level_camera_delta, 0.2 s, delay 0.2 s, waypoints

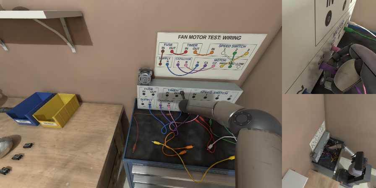R 322 527 514, -4 78 63, 99 10 -6, 1, tips 11 30 89, 15 49 92, 5 38 53, -8 36 47. Base. Head 6 38. Camera 1529, 0 61 79, 100 0 0

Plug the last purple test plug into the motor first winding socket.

R499490492500499501508t503495501i499506500m500499509r500498510 B500500500 E500500
